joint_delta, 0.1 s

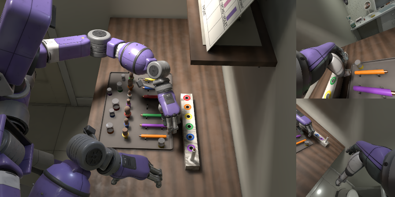R joints 130 83 -71 128 -97 87 -134, 430 -300 262, 0 0 -100, 100 -1 0, 96, tips 15 -12 123, 21 106 124, 4 106 125, -13 107 122. L joints 102 29 -75 79 106 -50 -39, 578 -22 83, 1 -26 -97, -25 93 -25, 34, tips 15 -23 124, 24 -71 125, 6 -71 125, -10 -40 66. Torso joints 395. Base. Camera 422 -679 1055, 8 64 -77, 99 -14 -1

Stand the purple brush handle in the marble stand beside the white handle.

L506520489545466491460501t500500500m500500500r500500499
